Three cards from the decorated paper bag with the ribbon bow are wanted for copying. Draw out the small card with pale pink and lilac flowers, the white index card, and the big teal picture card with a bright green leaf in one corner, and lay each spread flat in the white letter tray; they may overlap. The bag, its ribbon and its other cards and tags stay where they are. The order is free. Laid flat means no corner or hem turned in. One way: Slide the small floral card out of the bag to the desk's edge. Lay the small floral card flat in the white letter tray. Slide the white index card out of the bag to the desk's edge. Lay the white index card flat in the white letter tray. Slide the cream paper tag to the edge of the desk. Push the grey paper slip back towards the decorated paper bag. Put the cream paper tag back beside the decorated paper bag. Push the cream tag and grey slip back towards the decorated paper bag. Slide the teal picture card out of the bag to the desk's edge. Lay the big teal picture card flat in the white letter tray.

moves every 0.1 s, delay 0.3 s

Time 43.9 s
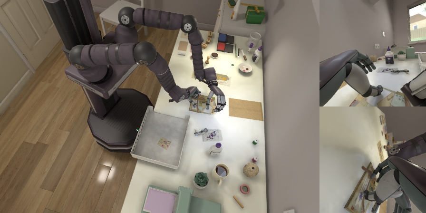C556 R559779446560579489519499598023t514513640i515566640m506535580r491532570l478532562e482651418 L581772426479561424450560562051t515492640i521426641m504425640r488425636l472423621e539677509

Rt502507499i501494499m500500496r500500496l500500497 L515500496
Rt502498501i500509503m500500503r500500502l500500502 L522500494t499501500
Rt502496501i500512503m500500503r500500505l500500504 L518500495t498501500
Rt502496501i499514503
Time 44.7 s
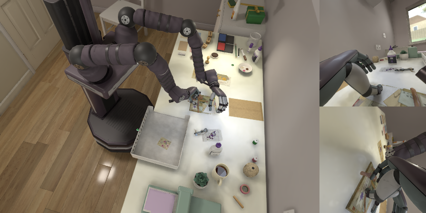C556 R560779446561579489519499598015t514519639i515563639m507535578r491532570l478532563e482651418 L586774425481560422451563561050t516490640i521425641m504425641r488425636l472423621e539684508

R499499500500500500500i501505501 L499499500t497502500
Rt503494500i501504501
Rt503494500i501503501
Ri500501501
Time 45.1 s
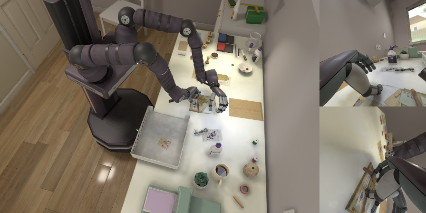C556 R559779446561579489519499598019t514519640i514570641m507535580r491532570l478532563e482651418 L586774425481560422451563561050t516490640i521425641m504425641r488425636l472423621e539684508

Ri500500501
R498501499t501494500i500502500
R498504499 L500500499
R498506499 Lt497502500
R498506499
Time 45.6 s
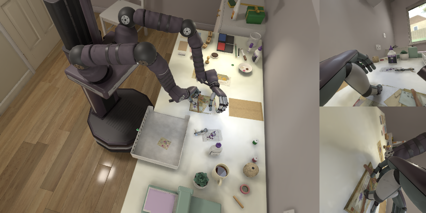C556 R560778446561578489519499598023t516515640i515571642m507535580r491532570l478532563e482651418 L586774425481560422451563561050t515490640i521425641m504425641r488425636l472423621e539684508

R498506499t502498500i501501500 L502500499
Rt501502500i501496499 L516501497t497502499
Rt501508499i501491498m500500497r500501497l500500498 L531502496
Rt501513499i501487497m500500496r500500496l500500497 L539501506
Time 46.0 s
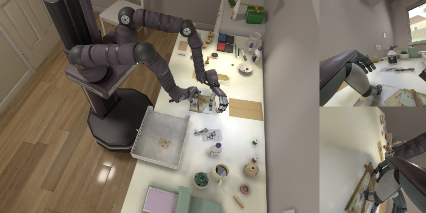C556 R560779446561578489519499598026t515512640i515571641m507535580r491532570l478532563e482651419 L586774425481560422451563561050t515490640i521425641m504425641r488425636l472423621e539684508

Rm500500496r500500496l500500497 L537501518500499499500t496503500
Rm500500496r500501496l500501497 L529500533500495499500
Rt503508500i501496500m500500496r500501496l500501497 L521500541500491499500
Rt503503500i501498501m500500496r500501497l500501497 L512500533500491499500
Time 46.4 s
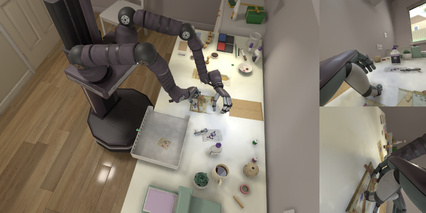C556 R560779446561578489519499598022t513514639i515566639m507535577r491533568l478532561e482652419 L594775424480560422451563561050t516490639i521425641m504425641r488425636l472423621e538691507

Rm500500496r500501497l500501497 L507500521
Rm500501498 Lt495503500
Ri500500501m500501501r500500501l500500501 Lt494503500
Rt502501500m500500503r500499503 Lt494502500
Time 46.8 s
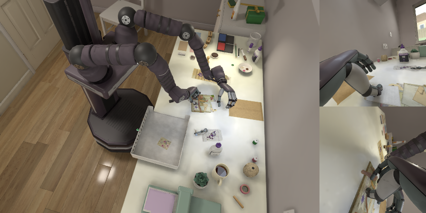C556 R560779446561578489519499598012t512521639i515561639m507535572r491533563l478533557e482652418 L602775435486560421447563557050t516490639i521425641m504425641r488425636l472423621e538692512

Rm500500504r500499504l500499503 Lt494501500
Rm500500503l500499503 Lt494501499
Rt503500500m500500503r500500502
Rr500500502l500500502
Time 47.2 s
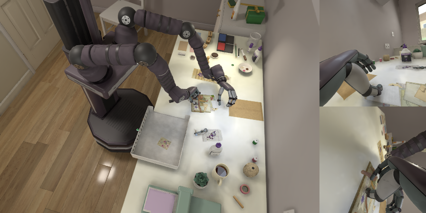C556 R560779446562578489519499598013t512521639i515561639m507536572r491534563l478533556e482652418 L603775437488560421446563556050t516490639i521425641m504425641r488425636l472423621e538692513

Ri501501501m500500502
R497503499r500499502 L499500501t497502500
R497493499i500501501m500500502 L501500509500497500500t497503500
R497481500l500499501 L503500521500494500500
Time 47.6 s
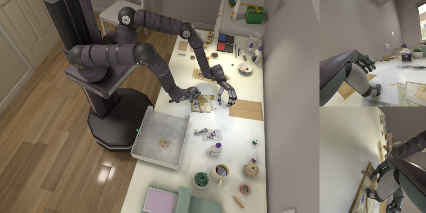C556 R560779446562578490519498598013t512520639i515560639m507535576r491533567l478532560e482652418 L603775437488560421446563556048t514488638i521425641m504425641r488425636l472423621e538692513

R496471506501500503500t502497501i500505501m500500503r500500502l500499503 L504500531500491500500t498503500
R495465515503501507500t500493501i500509501 L504500535500490500500
R491468526506501512500t500494500r500500502l500500501 L505499536500490500500t498504500
R488472536508501517500t500498500i500502500 L505500536500490500500t499504500
R487476541509501519500t500499500i500500499 L504500537501492500500t499505500
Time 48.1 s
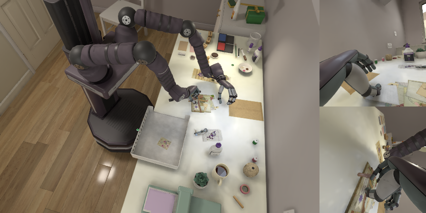C556 R559775446560579489519499598014t515520639i515563640m507535578r491532568l478532561e480648418 L605775442492560420443563553047t514487638i521425641m504425641r488425636l472423621e539689516

R486479542509501520500 L503500537501494500500
R489481537508502517500i500501500e494516468 L500499535500495500500
R490483531507502515500e499504494 L495500529t499504500
R489486528506502513500e504491519 L491500524500497499500t498505499
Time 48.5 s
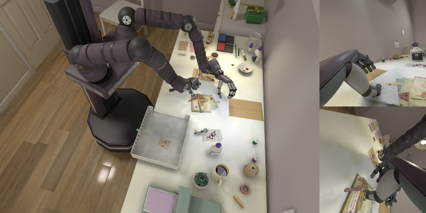C556 R556766457547588496521494598023t515515640i515569641m507535580r491532570l478532563e477642414 L607775453501560420438563546048t515488638i521425641m504425641r488425636l472423621e540685522

R485490528507501513500t500502500i500499500 L488500521
R480491533511500510500t500501500 L481500519
R474491539516500506500t500501500 L474500517500501500500t498505500
R468493543520500502500t501505499i501495499m500500499r500500499l500500499 L464500515t499505500
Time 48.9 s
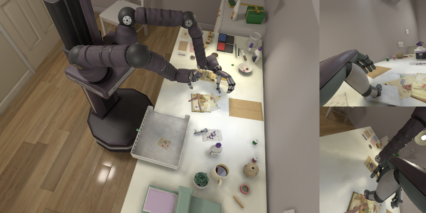C556 R552761469530595502524490597024t515514640i515570641m507535580r491532570l478532563e475644409 L607775463505560420436563543049t515489638i521425641m504425641r488425636l472423621e540683527

R464495545522500499500t500501500i500499500m500499500r501500500l500500501 L458500513500503500500t499506500
R461498546523500498500t500504499i500496499m500500499r500500499l500500499 L453500512t499506500
R459499547524500497500t500499500i500501500m500500501r500500501l500500501 L451500511500503500500t499507500
R459501546524500497500t500504500i500497500m500500499r500500499l500500499 L450500511t499508500
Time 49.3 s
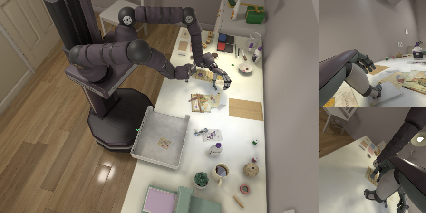C556 R545758482522596517526477594020t515516640i515568640m507535580r491532570l478532562e476644410 L601775469505560420436563543050t515490637i521425641m504425641r488425636l472423621e540678531

R459501545524500497500t500499501i500502501m500500501r500500501l500500501 L450501511500503500500t499509500
R459502545524500497500t500503500i500497500m500500499r500500499l500500499 L449501512500503500500
R459503543524501497500t500499500i500501500m500500501r500500501l500500501 L448501512500503501500
R460507533523502496500t500504499i500496499m500500499r500500499l500500499e507553496 L447501512499503501500t498509500
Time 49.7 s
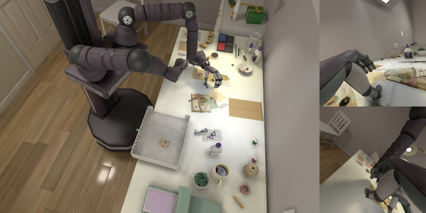C556 R533758499525587542524453585017t515519639i515566640m507535580r491532570l478532562e477651406 L586775474504560420437563545051t515492637i521425641m504425641r488425636l472423621e540672535

R460511521523503495500t500499500i500500501m500500501r500500501l500500501 L447501513499503500500
R460517504522505494500t500499500 L447501513499503500500
R460521491522507494500i500501500 L448501514500503500500
R461525481521508493500 L449501515500503500500
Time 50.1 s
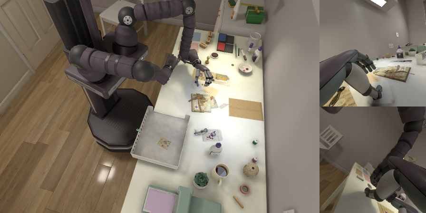C556 R520758514529572563522431569015t515520639i515564640m507535579r491532570l478532562e480666405 L570774478501561420438563547053t515493637i521425641m504425641r488425636l472423621e539669538

R462528476521509493500 L450501517500503500500e498502511
R464531477519508493500 L453501519e498504511
R468533480517507494500 L456501521e498506511
R476536487512504496500 L458502524e497507515
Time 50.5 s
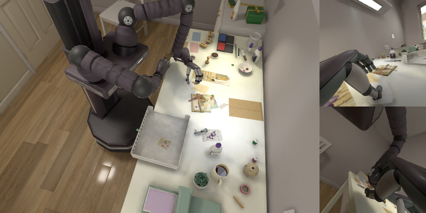C556 R510763515537555575521417551015t515519639i515564641m507535580r491532571l478532563e477687398 L556774482500560420439563548053t515493637i521425641m504425641r488425636l472423621e538667542

R483537493508502497500 L460502526
R491528498 L460501527
R495516499 L460501527
L460501527
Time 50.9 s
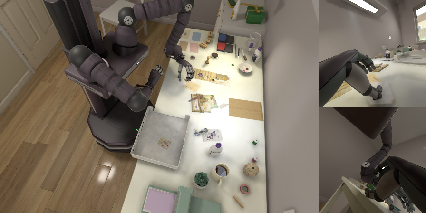C556 R498773508548534581517406530015t515519639i515564640m507535580r491532571l478532563e469709395 L540774490498561420440563549053t515493637i521425641m504425641r488425636l472423621e537668546

L463501526t497508500
L472501518
L484501510
hold
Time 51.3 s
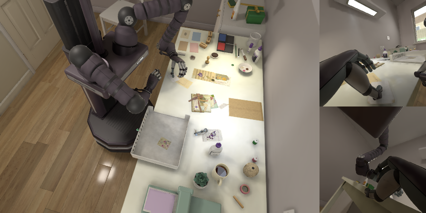C556 R496780508549531582516405526015t515519639i515564640m507535580r491532571l478532563e467716397 L528774499498561420440563549053t516493637i521425641m504425641r488425636l472423621e536670553

hold
hold
Lt497508499
hold
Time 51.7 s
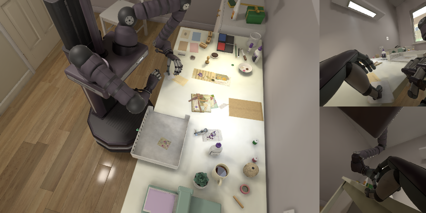C556 R496780508549531582516405526015t515519639i515564640m507535580r491532571l478532563e467716397 L522774504498560420440563549052t515493637i521425641m504425641r488425636l472423621e535671556

Lt496508500
hold
hold
hold
hold
hold
hold
hold
hold
hold
hold
hold
hold
hold
Lt496508499
hold
hold
hold
hold
hold
hold
hold
hold
hold
hold
hold
hold
hold
hold
Lt497508500
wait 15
L493501501t498508500
L488501503
L483501504
L483501503t498509500
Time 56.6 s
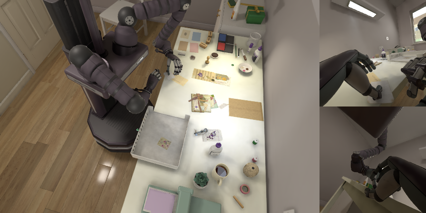C556 R496780508549531582516405526015t515519639i515564640m507535580r491532571l478532563e467716397 L521775504498560420440563549052t515492637i521425641m504425641r488425636l472423621e535671556

L486501502
hold
hold
hold
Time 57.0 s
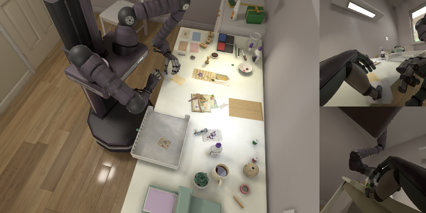C556 R496780508549531582516405526015t515519639i515564640m507535580r491532571l478532563e467716397 L518774505498560420440563549052t515492637i521425641m504425641r488425636l472423621e534672558

hold
hold
hold
hold
hold
hold
Lt499509500
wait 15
Lt499509500
hold
hold
hold
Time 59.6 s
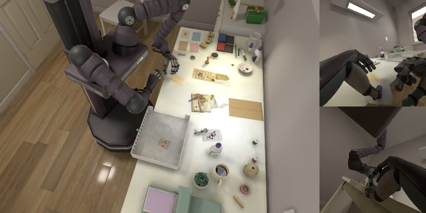C556 R496780508549531582516405526015t515519639i515564640m507535580r491532571l478532563e467716397 L516774505498560420440563550053t515493637i521425641m504425641r488425636l472423621e534673558

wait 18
R506500502500504500500 Lt498508500
R513500503500508500500 L499500500
R519500504500511500500 L499493500
R520500504500512500500t500505500i500496500 L501485502e500487497
R515499503500509500500 L508483507t498506499
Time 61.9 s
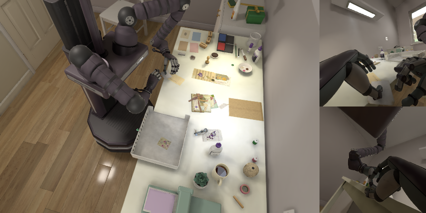C556 R497780508550531581516405526015t515519639i515564640m507535580r491532571l478532563e467716397 L516774505498560420440563550053t516493637i521425641m504425641r488425636l472423621e534673558

R508497501i500496500 L515485513t499499500
R502497500t500504500i500496500 L522490518t500493502
R500496500i500496500 L525493521t501492503
R499497500t500504500i500496500 L526495522t501493502
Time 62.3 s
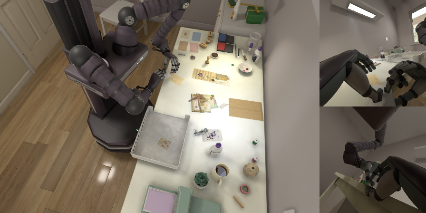C556 R503781509559531575519405524010t515523639i515561640m507535580r491532571l478532563e465720398 L517771506498561420440563550060t514500637i521425641m504425641r488425636l472423621e534669558

R499497500t500504500i500496500 L526495522t501495500
R499497500t500504500i500496500 L526495522t500498500
R499496500t500504500i500496500 L525495521
Rt500504500i500496500 L518496515
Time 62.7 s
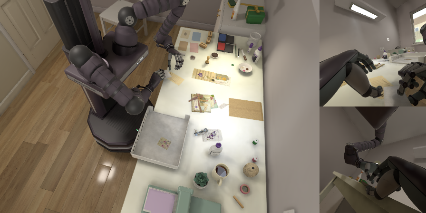C556 R504780509560531574520405524004t515527639i515557640m507535580r491532571l478532563e465719398 L525769513498560420440563549052t515492639i521425641m504425641r488425636l472423621e533665559

R499497500t500504500i500495500 L509498509
R499497500t500504500i500495500 L502499503
R499497499t500504500i500495500
Rt500504500i500495500
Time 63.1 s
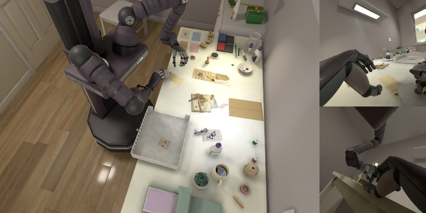C556 R504779509560531574520405524000t515532639i516552641m507535580r491532571l478532563e465719397 L533768519497560420440563550050t515490639i521425641m504425641r488425636l472423621e532663560

R499496499t500505500i500494500
R499487500499500500500t500507499i501493499
R500476500498500501500t500506498i501493497m500500499r500500499l500500499
R504468499497501502500t501512496i502488494m500500497r500500497l500501497
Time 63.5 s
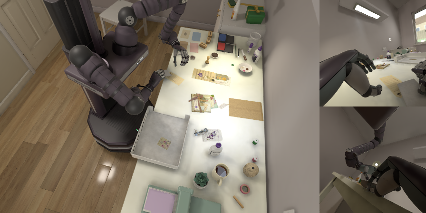C556 R504778509560531574520405524000t515534640i515548642m507535580r491532571l478532563e465718397 L534767520498560420440563549050t515490639i521425641m504425641r488425636l472423621e532663560

R508466498496502503500t501517494i503484492m500500496r500500496l500500497
R514466497495503504500i503483493m500500496r500500496l500500497
R516469496494503504500m500500496r500500496l500500497
R512478497m500500496r500501496l500501497
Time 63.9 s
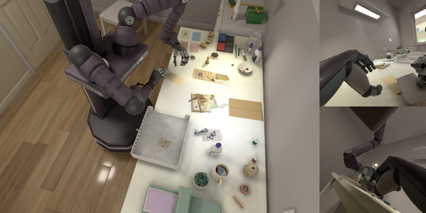C556 R505772509560533573521406525000t515533641i515547642m507535579r491532569l478532562e466714395 L534768520498560420440563549050t515490639i521425641m504425641r488425636l472423621e532663560

R506488498497501502500i502484492m500500496r500501497l500501497
Rm500500496r500501497l500501497
Rm500500496r500501497l500501497
Rm500500496r500501497l500501497
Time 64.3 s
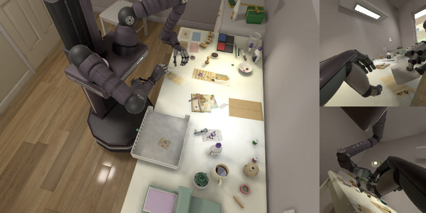C556 R509764507561539569526408530000t516533641i516547642m507535574r491532565l478532558e467704390 L534768520498560420440563549050t515490639i521425641m504425641r488425636l472423621e532663560

Rm500501497r500501497
R508497494499500501500m500501498r499501498l499501498
R524493483496501504500m500502498r499502499l499501499
R539489472493502506500l499501499
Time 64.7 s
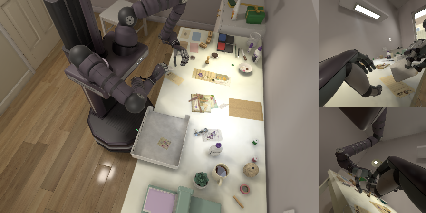C556 R510762507560541568527409531000t516533641i516547642m507535568r491534560l478534554e468702390 L534768520498560420440563549050t515490639i521425641m504425641r488425636l472423621e532663560

R545487464491502508500l500501500
R542487460491503508500 L496500495500499500500
R533487456492505507500 L489502486500496500500
R521488453494508506500 L483504477500494500500
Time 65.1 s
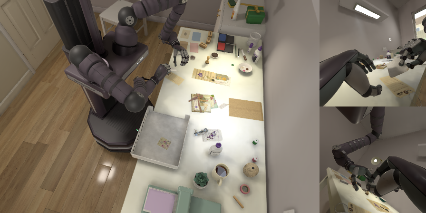C556 R516761503559545566530411534000t516533641i516547642m507538566r490536558l477535552e468696388 L534768520498560420440563549050t515490639i521425641m504425641r488425636l472423621e532663560

R510489449496512505500 L480505473500492500500e504508495
R500490447497515503500 L480505471500492500500e504510495
R493490444498516502500 L479505471500492500500e504514495
R487491442498517502500 L480506472500492500500e504515496
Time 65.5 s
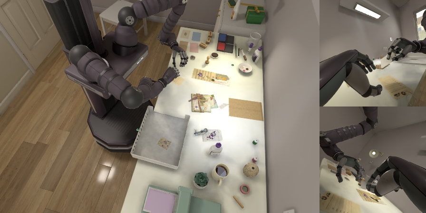C556 R527758490558555560538417540000t516533641i516547642m507538566r490536558l477536552e466682383 L532768518499560420439563548050t515490639i521425641m504425641r488425636l472423621e532664560

R485490440498517502500 L482507475500493500500
R484491440498517503500 L486509481500495500500
R484492441498517503500 L491512488
R485493442498517502500 L495511494
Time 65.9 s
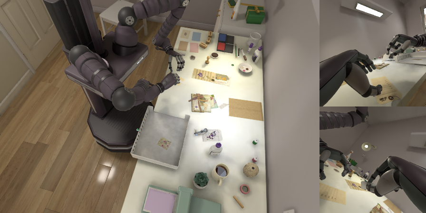C556 R527754470565560547549420534000t516533641i516547642m507538566r490536558l477536552e458674375 L526770507508560420434563541050t515490639i521425641m504425641r488425636l472423621e533668559

R485494443498517502500
R485496442498517503500 L503503504500503500500
R485499441499518504500r500500499 L510501515500509499500t500501500
R486502439499520504500 L516500524500515499500
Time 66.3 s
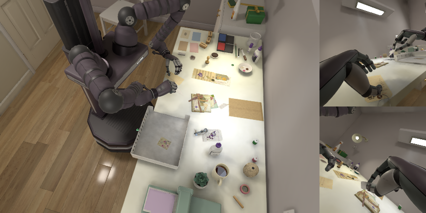C556 R522752449571563532557422526000t515533641i516547642m507538566r490536558l477536552e447667368 L522774502511560421432563538050t515490639i521425641m504425641r488425636l472423621e534674558

R486505439499521505500 L520500530500519500500t499502500
R486508440499521506500 L522500530501520500500t498503500
R486511441499521506500 L524500529501521500500
R487514446499519506500 L525500528501522500500t498504500
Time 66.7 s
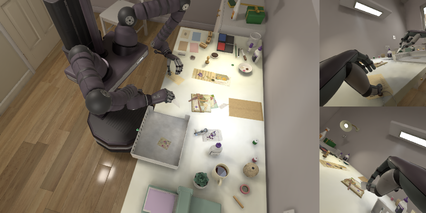C556 R517752429573566517565425514000t515533641i516547642m507538566r490536557l477536552e437661363 L524775506505560420436563543049t516489639i521425641m504425641r488425636l472423621e534673558

R489518453499517506500 L526500527500523500500t497504501
R491522461500514506500 L522500522500519500500
R492526467500511506500 L513500514
R493526474501509507500t501515496i501487494m500499501r500500501l500500501 Lt496505500
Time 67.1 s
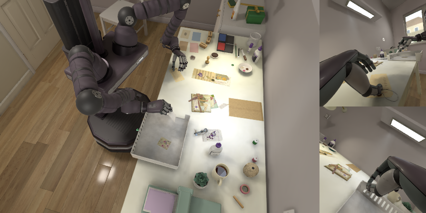C556 R512755409571571499571429499000t515533641i516547642m507538566r490536557l477536552e430659361 L531775515486560421448563557049t517489639i521425641m504425641r488425636l472423621e534670557

R496524482501506508500t501503498i500500497m500497504r501498506l500498504 L501500502t495506500
R498520491501503509500t500490499i499514499m500499507l501497507
R500517497501501509500t501485499i500518499m500499508r501496509l500498506 Lt495506499
R500514500501500508500t500485500i499516500r500498508l500499506
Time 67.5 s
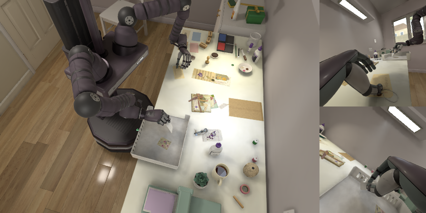C556 R509764397565576490575435488000t515533641i516547642m507538566r490536557l477536552e428662360 L537775521473560425458563565048t517489640i521425641m504425641r488425636l472423621e535672556

R500513500501500508500t500493500i500507500m499500507l500499504 Lt495507499
R500510501501500506500m499500505
R500506500m500500504 Lt495506500
R500503500500500502500 Lt495506500
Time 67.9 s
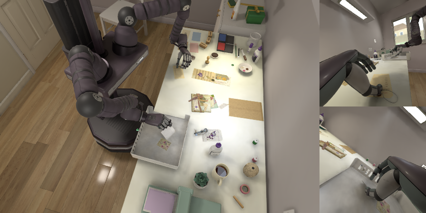C556 R509770394557582490580442485014t515520640i515564640m507535575r492532568l477533560e430662360 L537775521473560425458563566049t516489639i521425641m504425641r488425636l472423621e535672556

R499500500
Lt495505500
Lt495504499
hold
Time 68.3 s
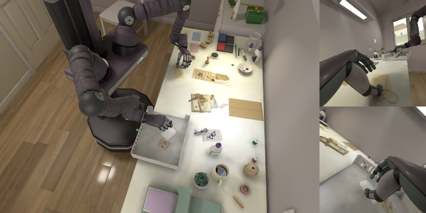C556 R509773394552585491583447485017t515518640i515566640m507535580r491532570l478532562e432662361 L537775521473560425458563566050t515490639i521425641m504425641r488425636l472423621e535672556

Lt496504499
hold
Lt497505500
Lt497506500
hold
Lt497506499
Lt497507499
hold
Lt497509500
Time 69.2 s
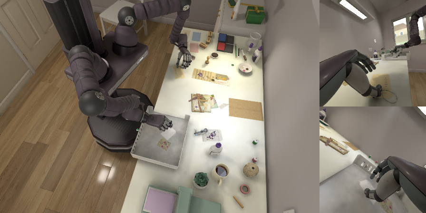C556 R508773394552585490584447485017t515518640i515566640m507535580r491532570l478532562e432661361 L537775521473560425458563566050t514490637i521425641m504425641r488425636l472423621e535672556

Lt497510500
Lt497508500
Lt496512500
Lt497509500
Lt497513500
hold
Lt497509499
Lt497508499
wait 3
Lt497508499
hold
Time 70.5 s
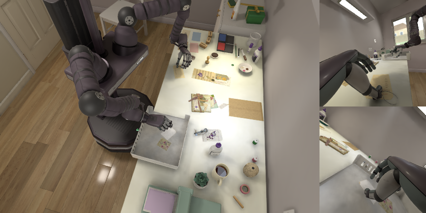C556 R508773394552585490584447485017t515518640i515566640m507535580r491532570l478532562e432661361 L537774521473561425458563566053t515493637i521425641m504425641r488425636l472423621e535671555

hold
hold
hold
hold
hold
hold
hold
hold
Lt496508500
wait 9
R490497502500500502500 L498494499
R481493505500499503500t500494500i500506500 L498489497
R481479510500493501500t500482500i500518500 L502488484499494500500e501487494
R489467515500486498500t500492500i500505500 L506492469499487500500t500499501e503488488
R501464520497482496500t500489500i500510500 L509496457500482500500t503493502e503489488
R509471524494480496500t500483500i500518500 L510498453500479499500t503492502e503491488
